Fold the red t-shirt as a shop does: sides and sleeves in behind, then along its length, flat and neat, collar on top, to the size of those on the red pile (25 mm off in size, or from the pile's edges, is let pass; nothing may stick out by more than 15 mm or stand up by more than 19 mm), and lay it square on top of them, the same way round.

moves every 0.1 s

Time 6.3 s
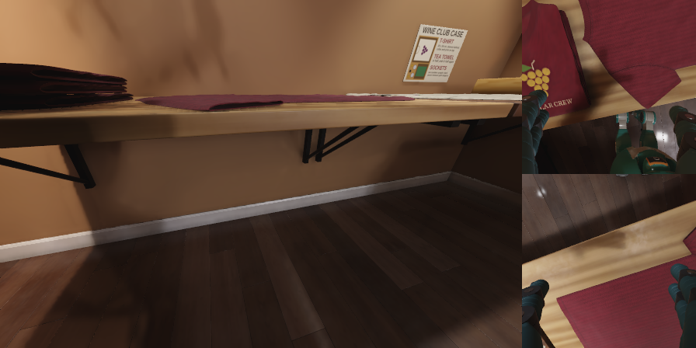C525 R558456335501600501400501500126t500425646i512574647m488574647e604419280 L443429342500600500600500499126t500575645i512426647m488426647e414406283 E501525

hold
R500497500 L500497500
R500491499e501500503 L500491499e501492499
R500484499e502497505 L500484498e501484497
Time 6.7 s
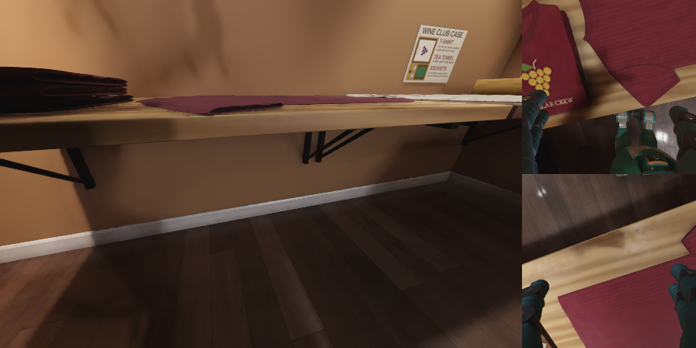C525 R558455335501600501400501500126t500425646i512574647m488574647e604421281 L442429341500600500600500499126t500575645i512426647m488426647e414407283 E501526

R500478499e500491504 L500478499501500500500e503478496
R500474499e498488504 L500474500e508478498
R500474500501500500500e497487503 L500474500e508478498
R500478500e498486502 L500478500e505479498
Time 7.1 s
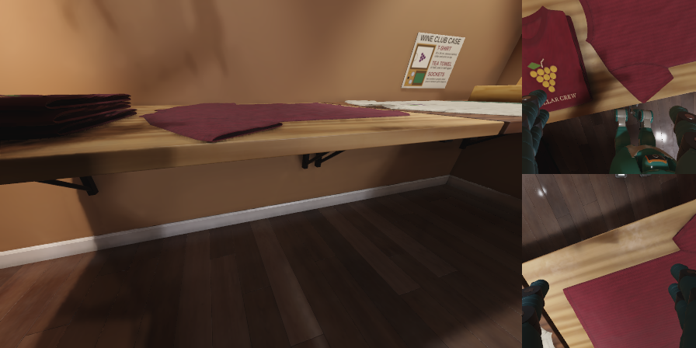C525 R558452334500600502400500500126t500425646i512574647m488574647e603425282 L442426340500600501600500499126t500575645i512426647m488426647e417406281 E501525

R500479500e498484501 L500479500e505479498
R500480500e497483501 L500479500e504479498
R500480500e498483501 L500479500e503479498
R500478500e497482501 L500477500e505477497
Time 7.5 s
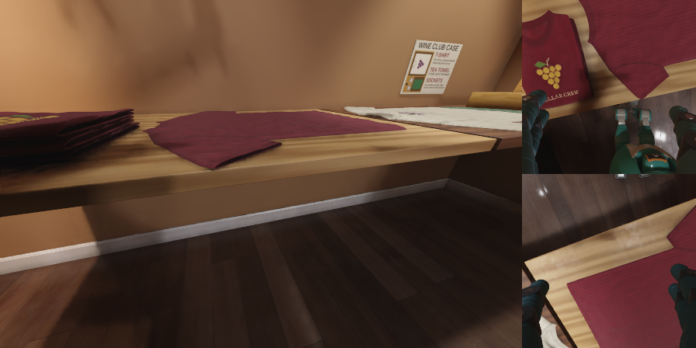C525 R558452333501600502400501500126t500425646i512574647m488574647e603427281 L442426339500600501600500499126t500575645i512426647m488426647e419406279 E501525

R500478500e496482501 L501479500e505478498
R500482501e497484501 L500482501e503481499
R500489501499500500500e499487501 L500489502e500483499
R500497501e499495502 L500497503499500500500e499490500
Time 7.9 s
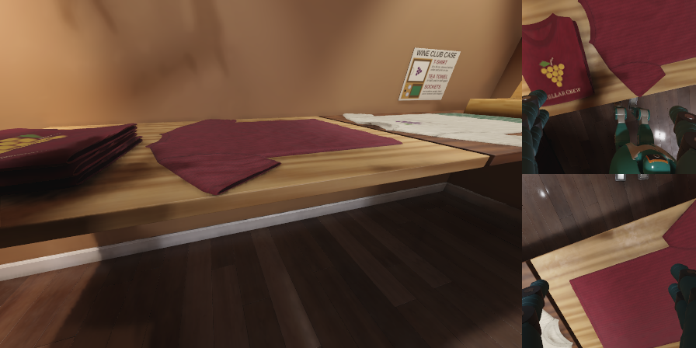C525 R558455332500600501400500500126t500425646i512574647m488574647e602430280 L443429339500600501600500499126t500575645i512426647m488426647e420407277 E501525

R500501501e500502503
L500502501
hold
hold
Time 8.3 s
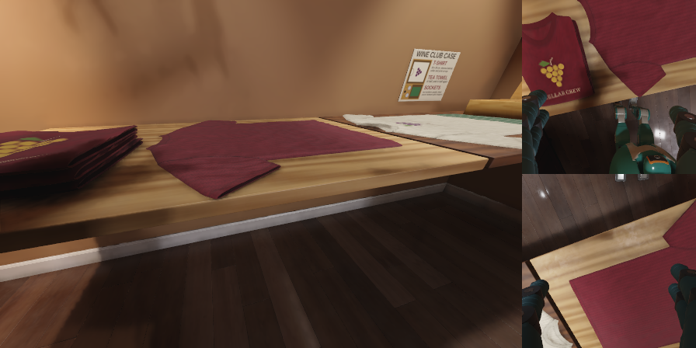C525 R558456332500600501400500500126t500425646i512574647m488574647e602431281 L442430339500600500600500499126t500575645i512426647m488426647e420407277 E501525

hold
E512495
E539483
E572468
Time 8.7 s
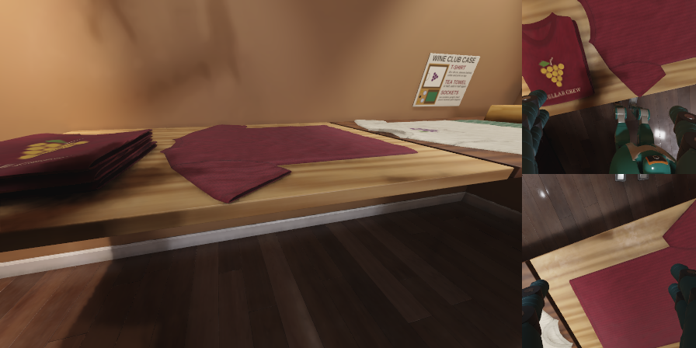C523 R567457326500600501400500509126t500425646i512574647m488574647e606432272 L453431343500600500600500490126t500575645i512426647m488426647e425408284 E506523

E598456
E607451
E596456
E566470
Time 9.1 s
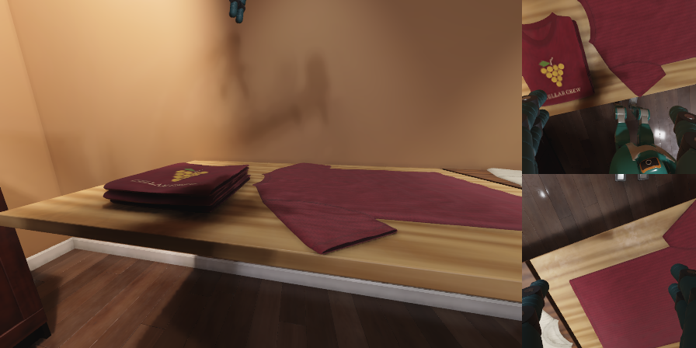C512 R603462289501600500413500550126t500425646i512574647m488574647e617437223 L507436352500600500587500450126t500575645i512426647m488426647e457413310 E530512

hold
hold
hold
hold
hold
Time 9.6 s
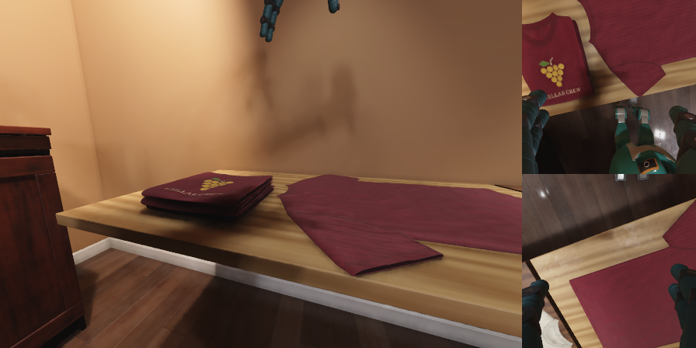C510 R608463281501600500417500556126t500425646i512574647m488574647e616438214 L517437351500600500582500443126t500575645i512426647m488426647e464414313 E535510

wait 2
B501499500
B502497501
B503494502
B505490504
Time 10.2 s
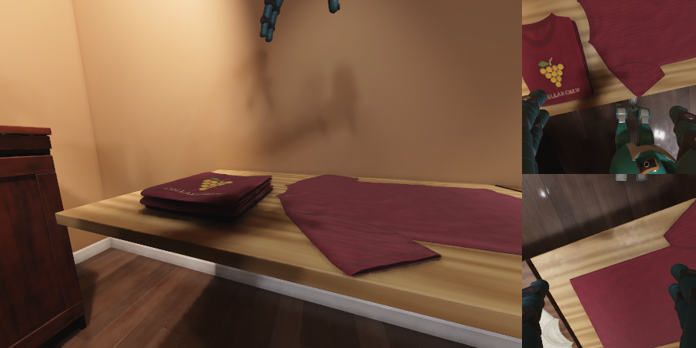C510 R608463281501600500417501556126t500425646i512574647m488574647e616438213 L517437351500600500582500443126t500575645i512426647m488426647e464414313 E535510

B507487505
B509485506
B510482506
B511479507
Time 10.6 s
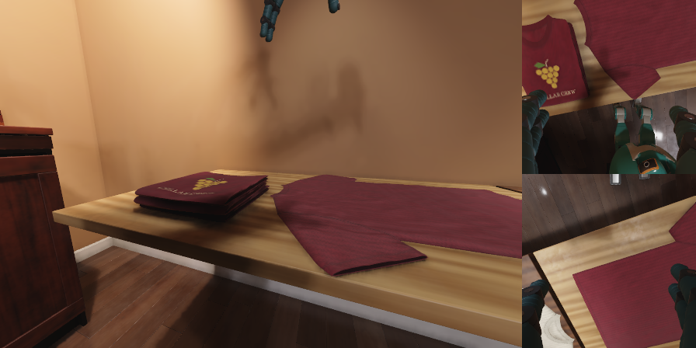C510 R608463281501600500417501556126t500425646i512574647m488574647e615438213 L517437351500600500582500443126t500575645i512426647m488426647e463414313 E535510

B513477508
B515475509
B516472510
B517470511
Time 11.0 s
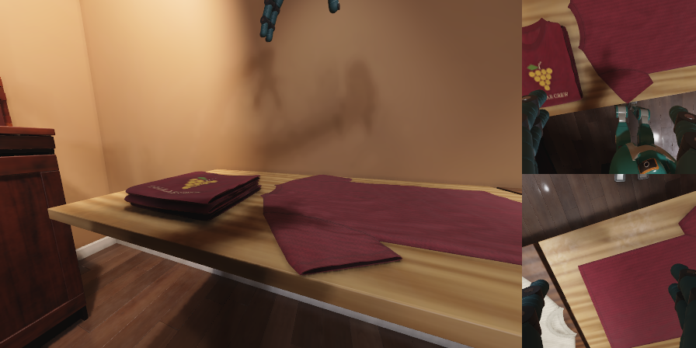C510 R608463281501600500417501556126t500425646i512574647m488574647e614438213 L517437351500600500582500443126t500575645i512426647m488426647e462414313 E535510

B518469512
B519467512
B519465512
B520464513
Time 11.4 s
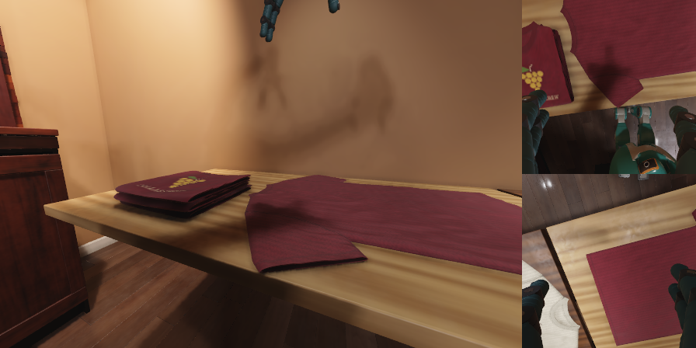C510 R608463281501600500417501556126t500425646i512574647m488574647e614438213 L517437351500600500582500443126t500575645i512426647m488426647e462414313 E535510

B521463513
B522462514
B522462514
B522461514
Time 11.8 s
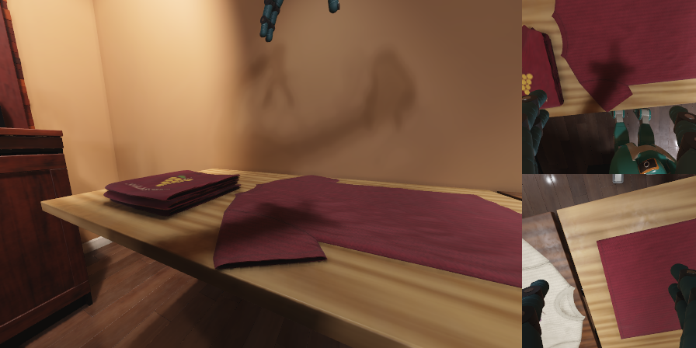C510 R608463281501600500417500556126t500425646i512574647m488574647e614438213 L517437351500600500582500443126t500575645i512426647m488426647e462414313 E535510

B522461514
B522461514
B522462514
B522462514
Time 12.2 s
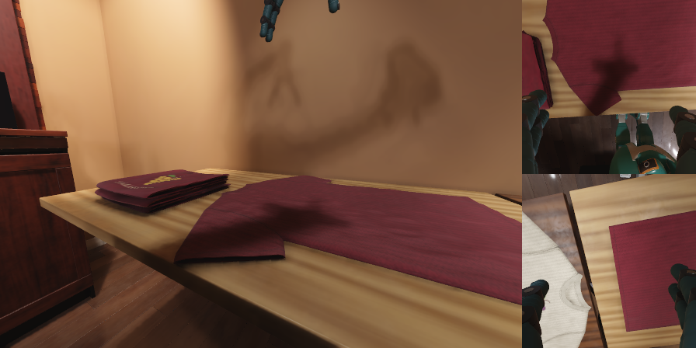C510 R608463281501600500417500556126t500425646i512574647m488574647e614438213 L517437351500600500582500443126t500575645i512426647m488426647e462414313 E535510

B521463513
B520464513
R500500500 B520465513
B519466512
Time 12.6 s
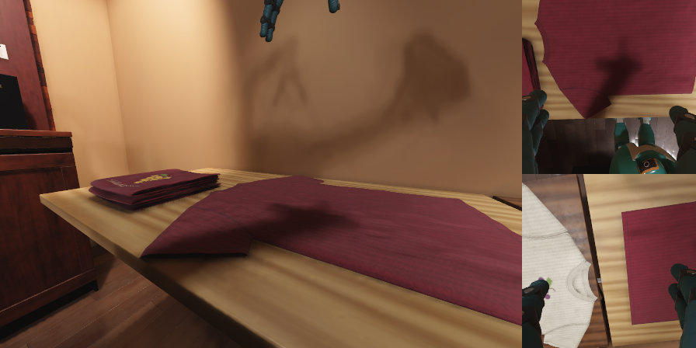C510 R608463281501600500417500556126t500425646i512574647m488574647e614438213 L517437351500600500582500443126t500575645i512426647m488426647e462414313 E535510

B518468511
B517470511
B516472510
B515474509
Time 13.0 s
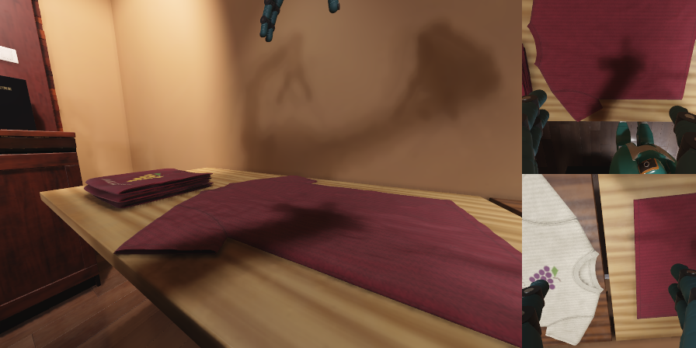C510 R608463281501600500417500556126t500425646i512574647m488574647e614438213 L517437351500600500582500443126t500575645i512426647m488426647e462414313 E535510

B513477508
B512479508
B510482507
B509485506
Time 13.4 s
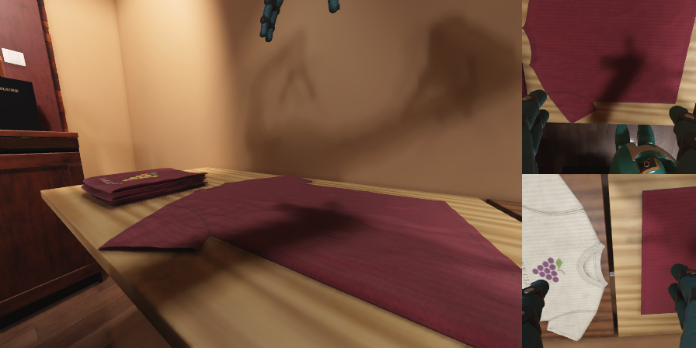C510 R608463281501600500417500556126t500425646i512574647m488574647e615438214 L517437351500600500582500443126t500575645i512426647m488426647e463414313 E535510

B507487504
B505490503
B504493503
B502496502
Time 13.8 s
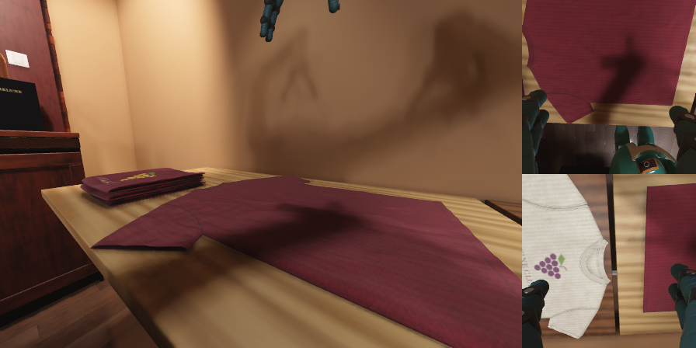C510 R608463281501600500417500556126t500425646i512574647m488574647e616438214 L517437351500600500582500443126t500575645i512426647m488426647e464414313 E535510

hold
hold
hold
E486508
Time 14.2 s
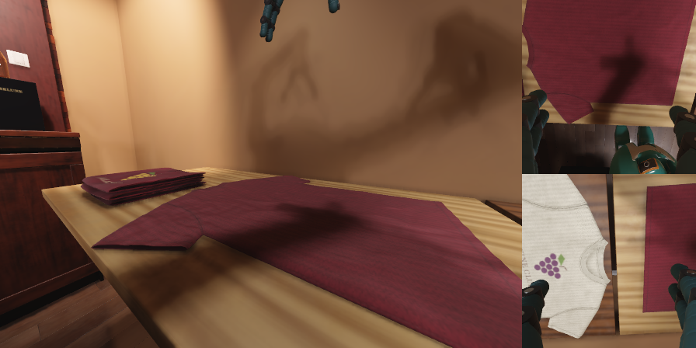C510 R608463281501600500417500556126t500425646i512574647m488574647e616438214 L517437351500600500582500443126t500575645i512426647m488426647e464414313 E535510

E460524
E435539
E425545
E438537
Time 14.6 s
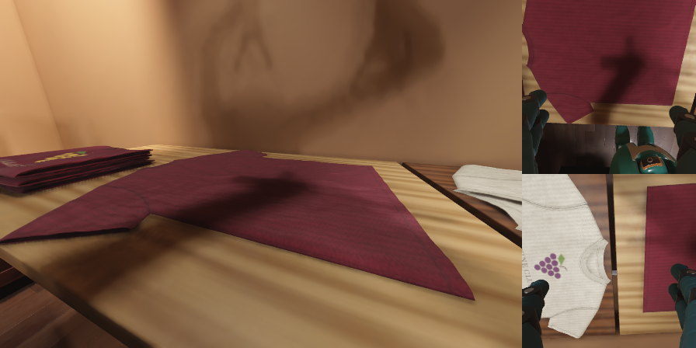C519 R590459306501600501406500533126t500425646i512574647m488574647e615434244 L484433351500600500594500466126t500575645i512426647m488426647e442410301 E520519

hold
hold
hold
hold
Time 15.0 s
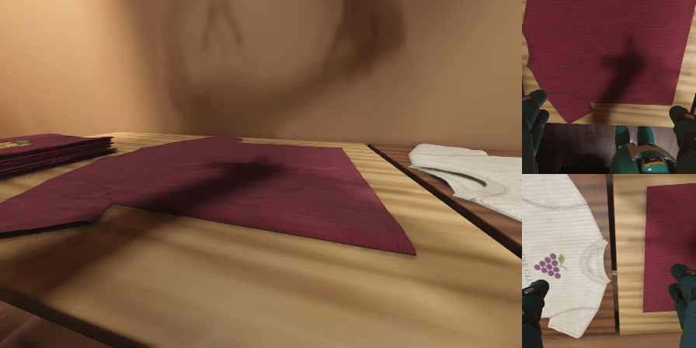C522 R583458314501600501403500525126t500425646i512574647m488574647e613433254 L473432349500600500597500475126t500575645i512426647m488426647e436409295 E515522

hold
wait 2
R497502498500498500500t500508500i500492500m500492500 L494504497500498500500t500492500i500509500m500509500
R493505497500495500500t500512500i500488500m500488500e501497497 L489507495500495500500t500488500i500512500m500512500
R490506496500493500500t500511500i500489500m500489500e501497497 L485509493500493500500t500489500i500511500m500511500
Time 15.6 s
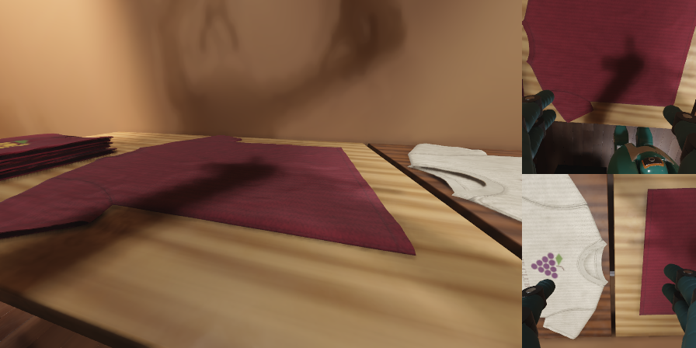C522 R581459313501600501402501520113t500434646i512564647m488564647e613432253 L470434348500600500598500479113t500566646i512436647m488436647e431409295 E515522

R490506496500493500500t500509499i500490499m500490499e501497497 L484510493500493500500t500491499i500511499m500511499
R490508496500493500500t500507500i500489500m500489500e501496496 L483512492500493500500t500493500i500511500m500511500
R489508495500492500500t500506500i500489500m500489500e500493495 L482512492500492500500t500494500i500511500m500511500
R488509494500491500500t500506500i500488500m500488500e500494495 L481513491500491500500t500494500i500512500m500512500
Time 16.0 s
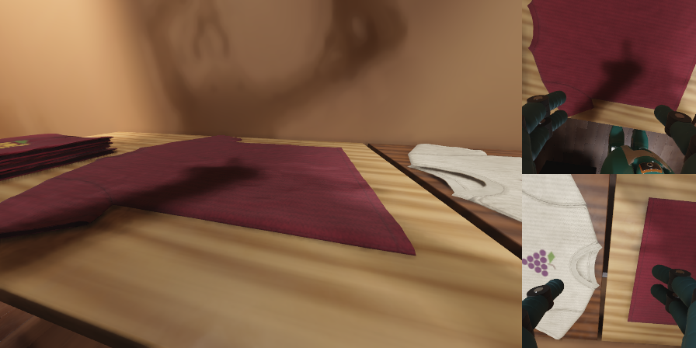C522 R576463311501600501400501508093t500443646i512552647m488552647e613430251 L462439344500600500600500491093t500558646i512448647m488448647e420410292 E515522

R488509494500491500500t500507500i500489500m500489500e500495496 L480514490500491500500t500493500i500512500m500512500
R487510494500490501500t500507500i500489500m500489500e501498498 L479515489500490500500t500493500i500512500m500512500
R487511494500490501500t500508500i500488500m500488500 L479516489500490500500t500492500i500512500m500512500
R487512494500490500500t500508500i500488500m500488500 L479518488500490500500t500491500i500512500m500512500
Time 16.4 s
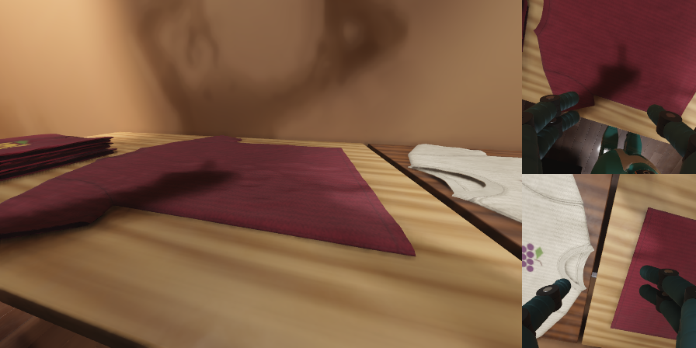C522 R570468308500600501400500494071t500451646i512539647m488539647e614430250 L453447339500600500600500506071t500549646i512462647m488462647e407413288 E515522

R486513494500489500500t500509500i500488500m500488500 L478519488500489500500t500491500i500512500m500512500e471517493
R485513494500488500500t500509500i500489500m500489500 L477519488500488500500t500491500i500506500m500506500e472520494
R486513493500488500500t500509500i500495500m500495500 L477520487499488500500t500491500i500505500m500505500e472522493
R486514493500488500500t500511500i500496500m500496500 L477521486500488500500t500489500i500504500m500504500
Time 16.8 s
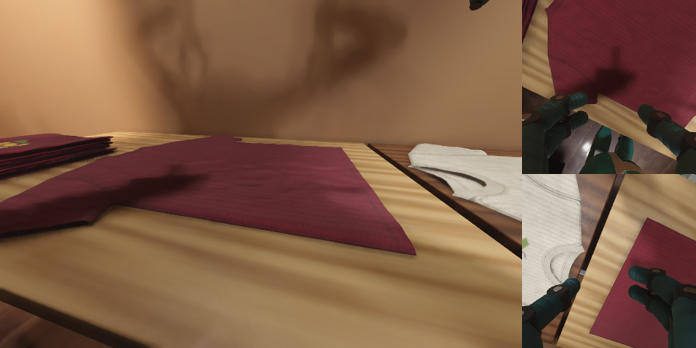C522 R564473305501600501403501476050t500461646i512529647m488529647e614431251 L443455333500600500597500523051t500539646i512470647m488470647e395421285 E515522

R486515493499488500500t500512500 L478522485500488500500t500488500
R485516493499487500500t500503499i500495499m500495499 L478523485500487500500t500497499i500504499m500504499e475521488
R485516493500487501500t500510497i500490497m500490497 L478523485500487500500t500489497i500510497m500510497
R486517493500487501500t500503499i500498499m500498499 L479524484499487500500t500497499i500502499m500502499
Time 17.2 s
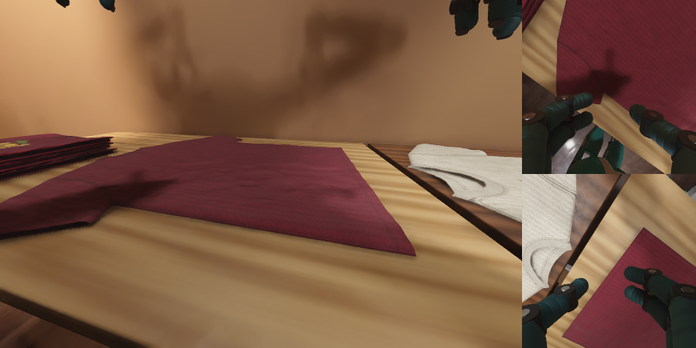C522 R558480302500600500410500457034t500471644i512522645m488522645e614434253 L434466327500600501591500542034t500528644i512477645m488477645e383430279 E515522

R486517493500487500500t500511498i500495499m500495499 L480524483499487500500t500489498i500506499m500506499
R487517493500487500500t500500501i500505501m500505501 L481524483500487500500t500501502i500495502m500495502
R487517493500487500500i500504501m500504501 L482524483500487500500t500502501
R487517493500487500500 L483525483500487500500
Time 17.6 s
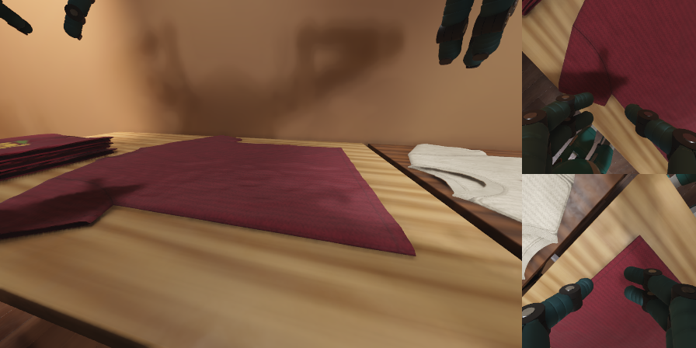C522 R552488299500600500420501440034t500474645i512525646m488525646e613437256 L426476319500600500581500559035t500527645i512475647m488475647e375438271 E515522

R487517494500487500500t500498501 L484525482500487500500
R488517494500488500500 L485525482500487500500
R489518494500488500500 L485525483500488500500
R489518493500487500500 L486525483499488500500
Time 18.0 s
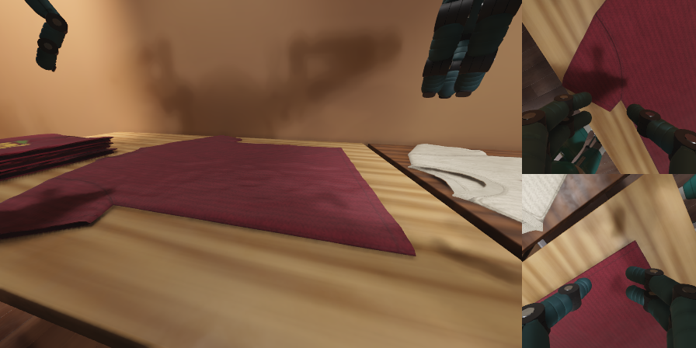C522 R547496296500600500433501426036t500472646i512526646m488526646e612440259 L419488311500600501568500573037t500528645i512474647m488474647e368445261 E515522

R490518494500488500500 L487524483499488500500
R491518494500489501500 L487524484500488500500
R491517494500489500500 L488524485500489500500
R491517495500489500500 L489523485500489500500
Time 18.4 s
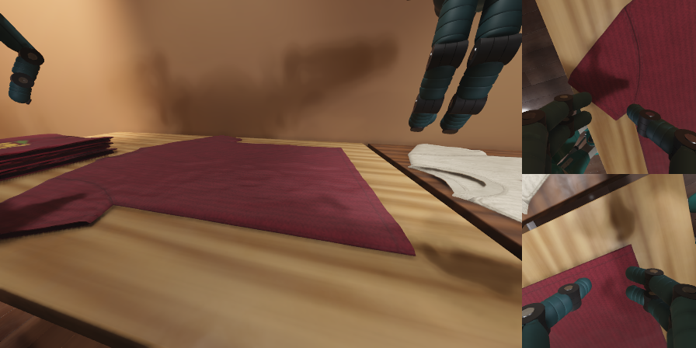C522 R542503293500600500447500415036t500472646i512526646m488526646e611444261 L414498304500600500554500584037t500528645i512474647m488474647e364451251 E515522

R492517496500490500500 L489523486500489500500e495513479
R493516495500490500500 L490522487500490500500e496512480
R493515496500490500500 L491520487500491500500e497511481
R493514496500491500500 L491519488500491500500
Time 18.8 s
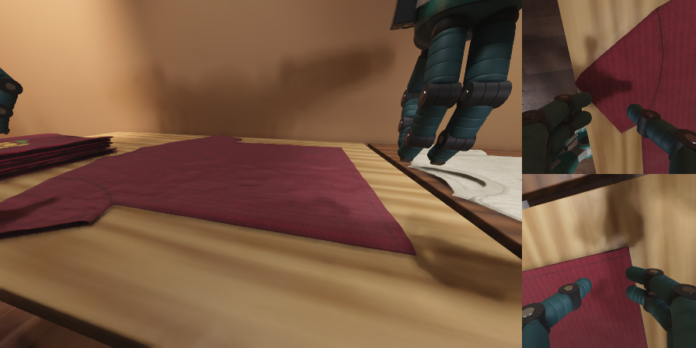C522 R539510292500600500460500408036t500472646i512526646m488526646e609448264 L410508298500600500540500591037t500528645i512474647m488474647e362456242 E515522

R494514496500492500500 L492519489500492500500
R495513496500493500500 L493518489500493501500
R495512497500493500500 L493516490500493501500
R496511497500493500500 L494514491500493500500
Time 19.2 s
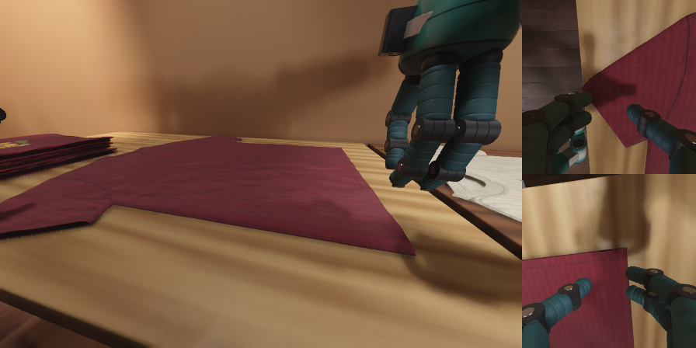C522 R537516290500600500471500404036t500472646i512526646m488526646e608451266 L406515294500600500530500595037t500528645i512474647m488474647e362458235 E515522

R496510497500494500500 L495512492500494500500
L497508496500497500500
L499503499
L500500500
hold
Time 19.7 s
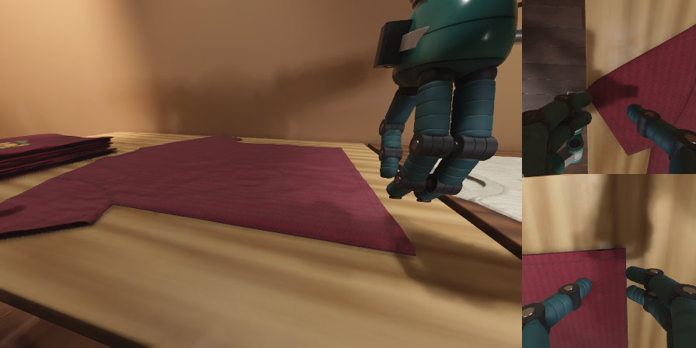C522 R536518289500600500475500403036t500472646i512526646m488526646e607453267 L405518292500600500526500597037t500528645i512474647m488474647e362459232 E515522

R500501500
R501504501 L502503500
R501506501499500500500 L503506501e500502504
R501508501 L504508501499500500500
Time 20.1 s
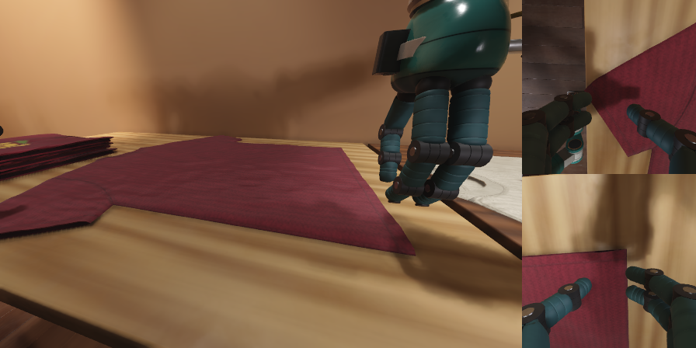C522 R536520290500600500475500403036t500472646i512526646m488526646e608454267 L406520292500600500526500597037t500528645i512474647m488474647e362459232 E515522

R501511501 L504510501
R501512501499500501500 L504512501
R501513501 L504512501499500500500
R501513501499500500500 L504513501
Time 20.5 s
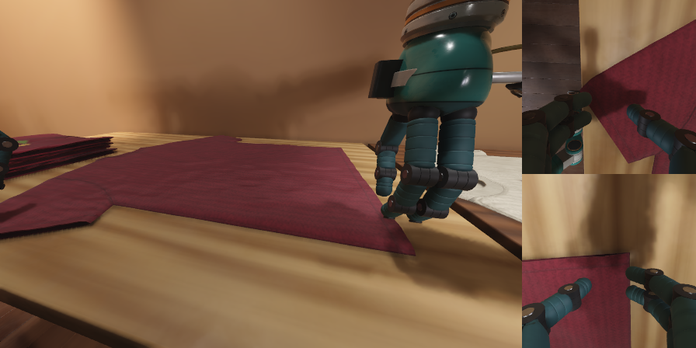C522 R537525290499600498475498403036t500472646i512526646m488526646e608457267 L408525292500600498526502597037t500528645i512474647m488474647e362457235 E515522

R501513501 L503513501499500500500
R500513500 L502513501
R500513500 L501513500
R500512500 L500512500
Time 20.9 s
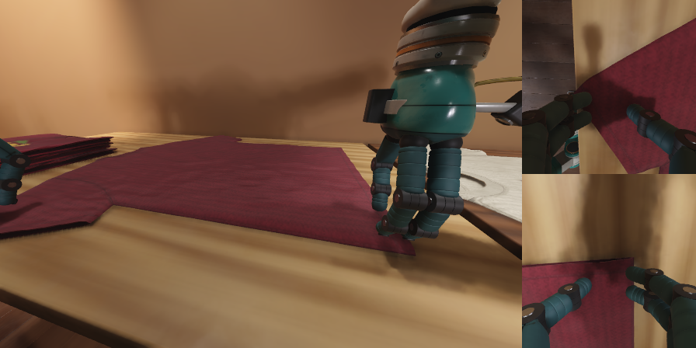C522 R537531290499600498475498403036t500472646i512526646m488526646e608460268 L409531293499600497526503597037t500528645i512474647m488474647e362456239 E515522

R500511500 L500511500
R500509500 L501510500e501494505
R500507500 L500508500
R500504500
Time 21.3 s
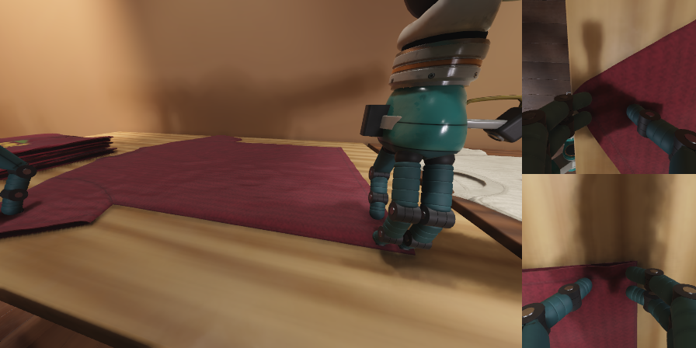C522 R537533291499600498474498403036t500473645i512526646m488526646e608462268 L409534293499600498526502597037t500528645i512474647m488474647e363454240 E515522

R500503500 L500501500
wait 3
Rt500498500 Lt500499501
Rt500498501
Ri500501501
Rt500498501 L500502500m500500499
L500503500
Rt500497501 L500504500
hold
L500504499t500501500
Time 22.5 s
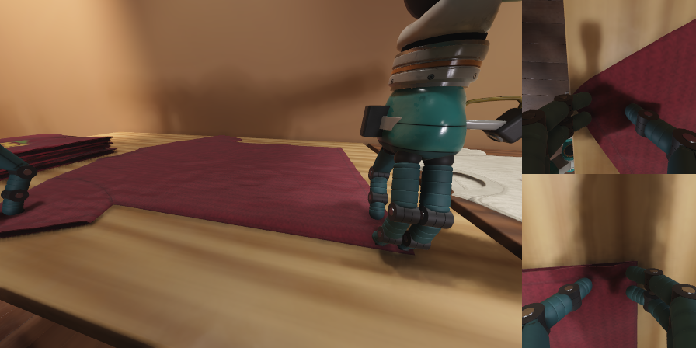C522 R537533291500600499474499403036t500473645i512526647m488526646e607462268 L409534293500600499526501597036t500526645i512473647m488473646e363453241 E515522

hold
Lm500500501
Ri500502500 Lt500502501
Rt500501501i500497500m500497500 Lt500498501i500504500m500502501
R500503501t500504501i500495500m500496501 L500503500t500496501i500505500m500504501
R501503502t500504500m500496500 L500503502t500495500i500505500m500505500
R501503502t500505500i500495500m500495500 L501503502t500495500i500505500m500505500
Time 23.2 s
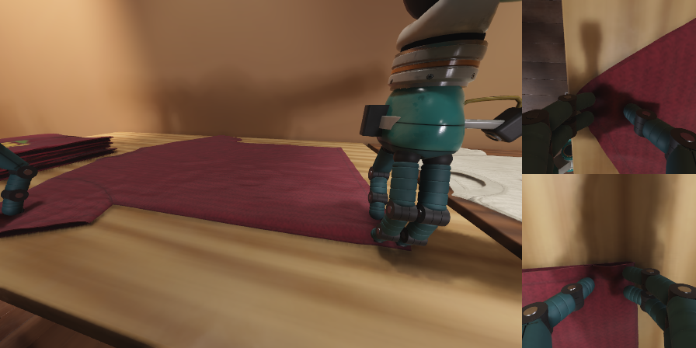C522 R537533291499600499475499403029t500476645i512522647m488523647e607462268 L409534294500600498526502597030t500524646i512478647m488477647e363453241 E515522

R501503502t500505500i500495500m500495500 L501503502t500494500i500505500m500506500
R501503502t500505500i500495500m500495500 L500503502i500505500m500505500
R501503502t500505500i500495500m500495500 L500503502t500495500i500506500m500505500
Rt500505500i500495500m500495500 L500503502t500495500i500506500m500505500
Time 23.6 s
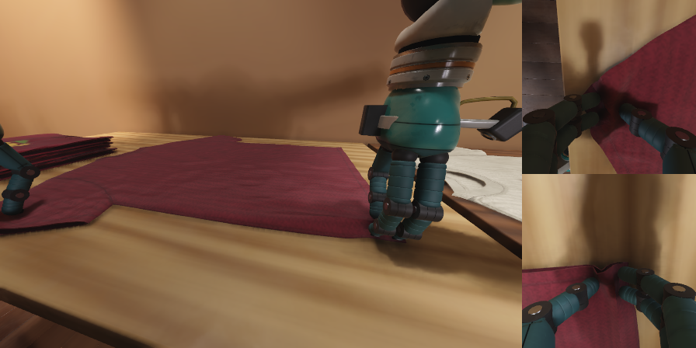C522 R537533293499600499474499403019t500481645i512517647m488517647e607462268 L409534295500600498526502597019t500519645i512483647m488482647e363453243 E515522

R500503501i500495500m500495500 L500503502t500495500i500506500m500505500
R501503502t500504500i500495500m500495500 L500503501t500495500i500506500m500505500
R501503502t500504500i500495500m500495500 L500503502t500495500i500506500m500505500
R501503502499500500500t500504501i500495500m500495500 L501503502t500495500i500506500m500505500
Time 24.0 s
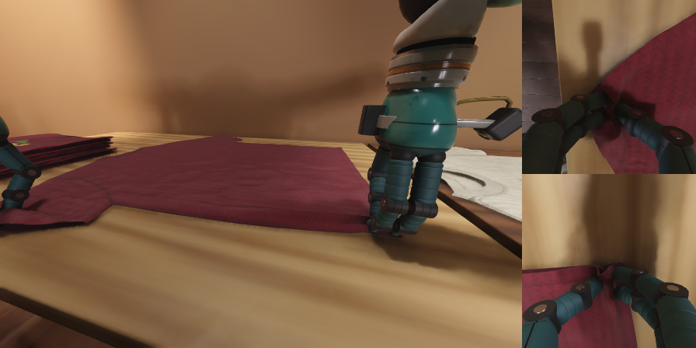C522 R538533293499600498475498403009t500486645i512512647m488512647e607463268 L410534296500600498526502597008t500513645i512490647m488488646e363453244 E515522

R501503503t500504501i500495500m500495500 L501503502t500495500i500506500m500505500
Rt500504500i500495500m500495500 L500503502t500496500i500506500m500505500
R501503502t500505500i500494500m500494500 L500503502t500496500i500506499m500505500
Rt500505500i500494500m500494500 Lt500495500i500506499m500505500
